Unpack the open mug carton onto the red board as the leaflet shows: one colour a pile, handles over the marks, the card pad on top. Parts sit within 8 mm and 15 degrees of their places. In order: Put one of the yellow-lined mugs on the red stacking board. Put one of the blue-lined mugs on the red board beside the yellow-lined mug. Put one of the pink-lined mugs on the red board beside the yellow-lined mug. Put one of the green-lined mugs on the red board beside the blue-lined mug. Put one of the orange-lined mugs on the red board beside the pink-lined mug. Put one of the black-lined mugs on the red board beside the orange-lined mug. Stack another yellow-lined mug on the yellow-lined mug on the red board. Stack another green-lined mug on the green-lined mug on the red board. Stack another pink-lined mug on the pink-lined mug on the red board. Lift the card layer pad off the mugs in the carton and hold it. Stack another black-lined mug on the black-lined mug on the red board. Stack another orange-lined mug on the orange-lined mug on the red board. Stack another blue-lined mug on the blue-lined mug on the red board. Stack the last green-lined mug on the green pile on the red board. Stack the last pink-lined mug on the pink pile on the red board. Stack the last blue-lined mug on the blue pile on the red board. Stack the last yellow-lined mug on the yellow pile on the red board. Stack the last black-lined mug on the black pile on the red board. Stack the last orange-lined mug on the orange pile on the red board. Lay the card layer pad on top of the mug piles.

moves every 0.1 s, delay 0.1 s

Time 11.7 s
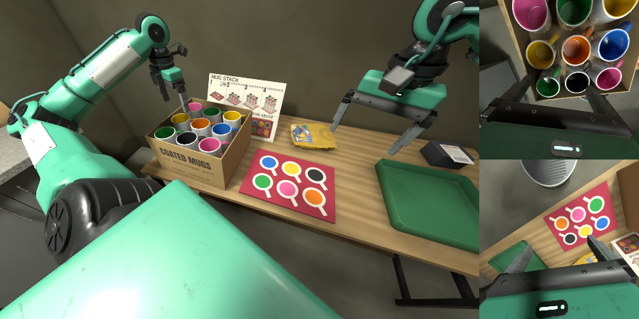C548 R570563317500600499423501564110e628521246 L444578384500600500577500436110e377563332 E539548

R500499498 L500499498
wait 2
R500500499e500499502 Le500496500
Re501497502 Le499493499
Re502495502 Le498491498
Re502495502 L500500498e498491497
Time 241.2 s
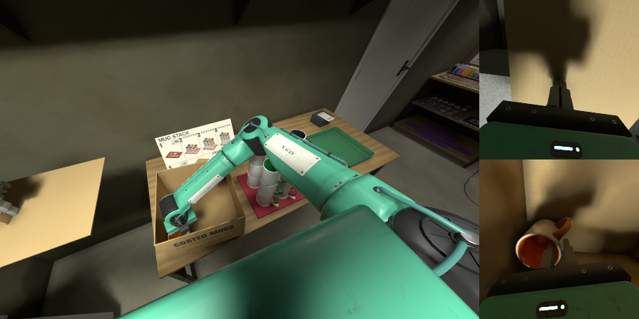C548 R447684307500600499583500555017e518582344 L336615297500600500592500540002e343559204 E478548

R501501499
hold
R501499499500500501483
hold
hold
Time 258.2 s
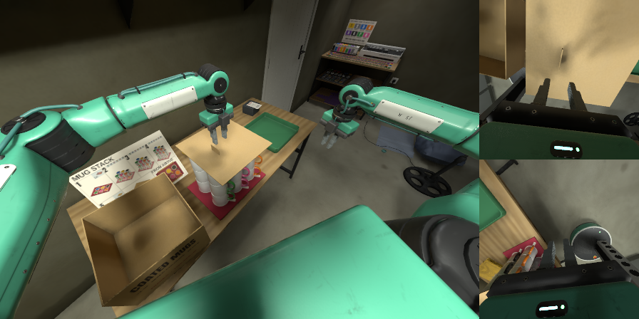C548 R589614366500600500550500414017e649559295 L483602363500600499567501574036e412553304 E478548

L508495491
L502498496
L499499498
hold
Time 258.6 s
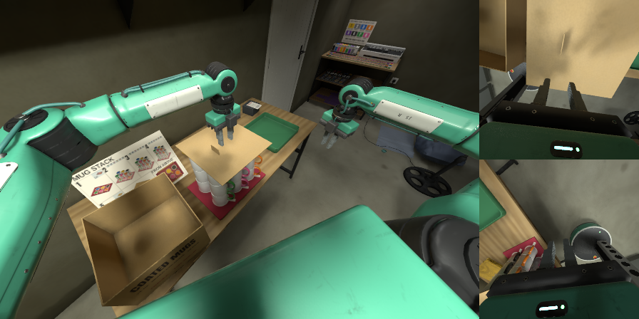C548 R588614366500600500550500414017e649559295 L488600359500600499567501574036e413552304 E478548

hold
hold
L500499498
hold
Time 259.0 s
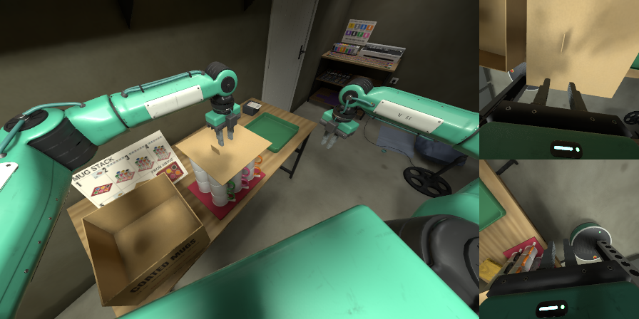C548 R589614366500600500550500414017e649559295 L488600359500600499568501574036e413552304 E478548

hold
L499499498
hold
hold
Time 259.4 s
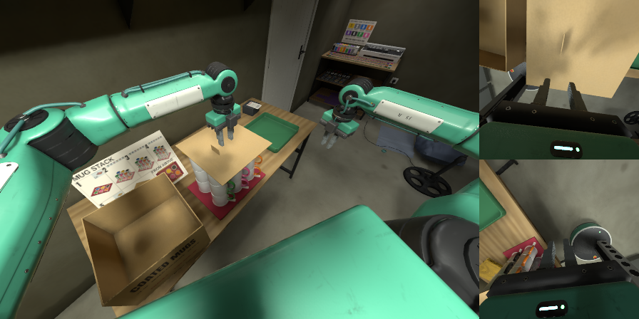C548 R589614366500600500550500414017e649559295 L488600359500600499568501574036e413552304 E478548

done
